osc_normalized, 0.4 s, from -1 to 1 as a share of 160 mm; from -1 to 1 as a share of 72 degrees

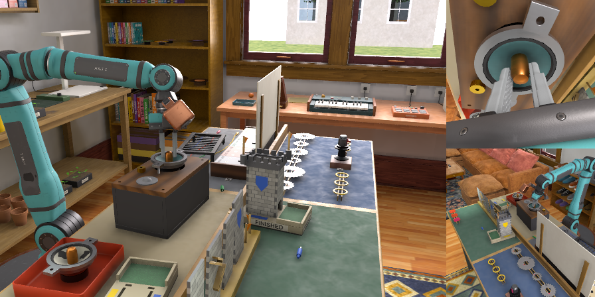R 480 -130 181, 4 -29 -96, 99 16 -1, 23. Base. Camera 697 -1325 604, -4 95 -32, 100 5 0

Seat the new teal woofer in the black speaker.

[0.000, -0.001, -0.045, 0.000, 0.000, 0.000, 1.00, 0.000, 0.000, 0.000]
